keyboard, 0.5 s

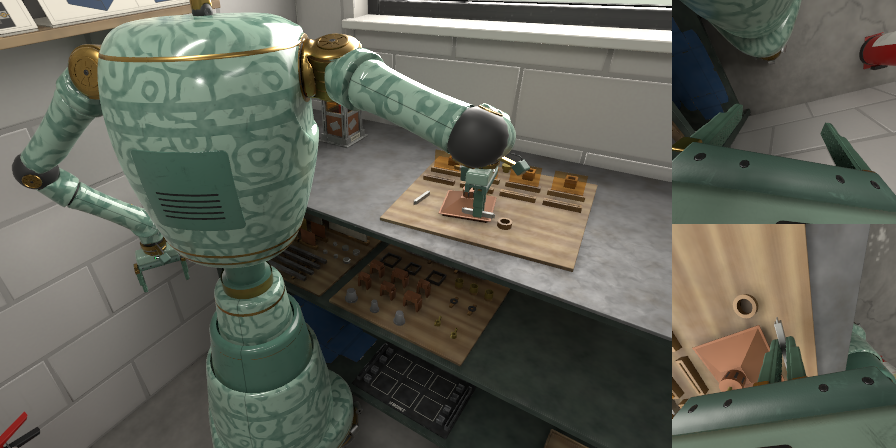R 305 570 914, 2 100 -1, -49 0 -87, 8. L -559 851 1048, -1 100 1, -91 -1 -42, 110. Base. Camera 1497, -3 54 84, 100 6 0

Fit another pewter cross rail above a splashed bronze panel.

R> a86 r28 w77 e2 l1 x8
